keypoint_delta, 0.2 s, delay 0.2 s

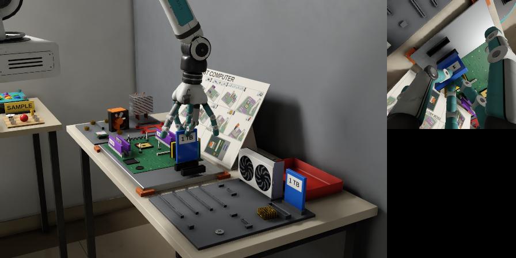R -23 411 1330, -12 99 -2, -48 -4 88, 4, tips 0 -11 145, 90 -29 145, 5 8 146, -6 7 146, -89 -29 145. Base. Camera 555, 0 29 96, 100 0 0

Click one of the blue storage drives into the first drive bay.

R499506502513501473484498527t500535469i500500499m481472471r519469469l500500500
